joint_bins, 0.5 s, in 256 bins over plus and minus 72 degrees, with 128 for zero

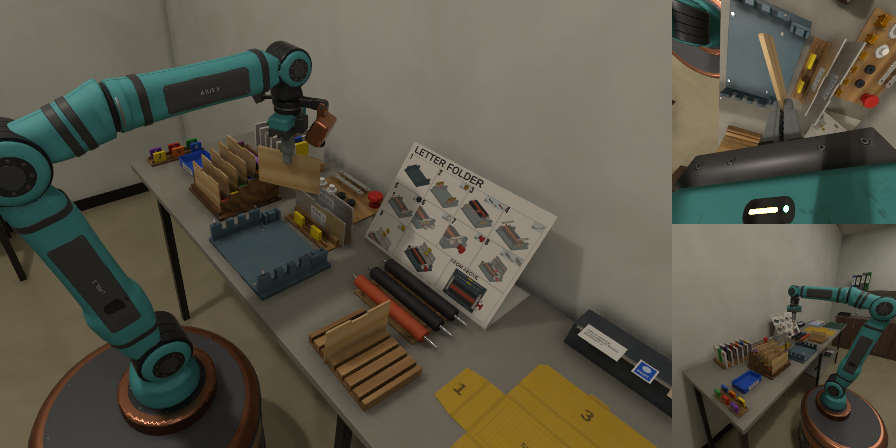R joints 5 -19 106 -1 93 58, 453 -40 269, 0 -1 -100, 89 45 0, 3. Camera -162 -809 802, 58 56 -59, 72 -69 6

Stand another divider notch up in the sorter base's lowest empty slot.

100 135 121 128 127 181 0
